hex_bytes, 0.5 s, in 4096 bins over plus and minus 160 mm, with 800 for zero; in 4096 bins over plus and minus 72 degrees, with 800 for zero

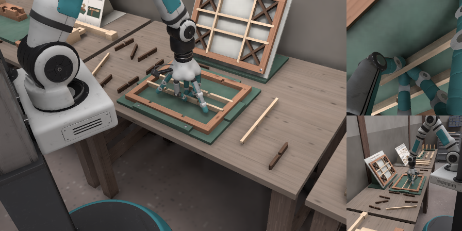R -16 738 1002, 0 100 0, 62 0 79, 5, tips 0 -11 145, 100 -32 140, 6 8 146, -6 8 146, -100 -33 140. Base. Camera 769, -5 63 77, 100 8 0

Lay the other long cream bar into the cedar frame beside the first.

7FE81A82280780A800FFF8007C782980080080082882F8277E082F827800800800800800800
